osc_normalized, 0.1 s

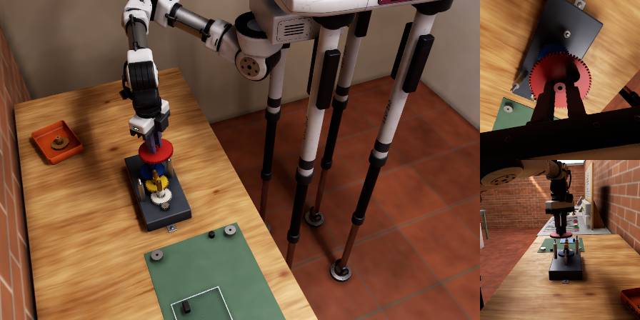R 571 148 1016, 0 0 -100, -68 -74 -1, 17. Base. Camera 592 1016 1850, -20 -66 -73, -96 28 1

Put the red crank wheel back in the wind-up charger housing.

[0.040, -0.094, -0.054, 0.000, 0.000, 0.000, 1.00, 0.000, 0.000, 0.000]
